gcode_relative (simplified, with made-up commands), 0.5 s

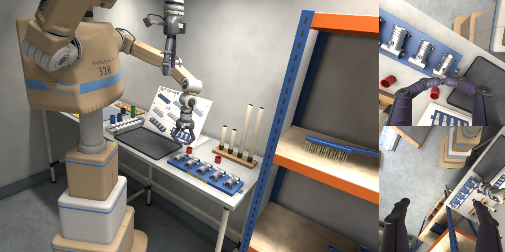R 364 -188 541, 0 0 -100, 0 100 0, 126, tips 0 -74 146, 0 74 147. L 414 131 106, 0 0 -100, -100 2 0, 5, tips 0 12 130, 0 -10 130. Base. Camera 476 -952 670, -3 92 -39, 99 8 10

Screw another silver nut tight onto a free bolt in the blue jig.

T1 G91 G1 X0.8 Y-1.5 Z-0.2
T2 G91 G1 X0.6 Y-0.9 Z-0.4 A0.0 B0.0 C0.0 S0.0
M100 (base) 89.6 -56.8 0.0
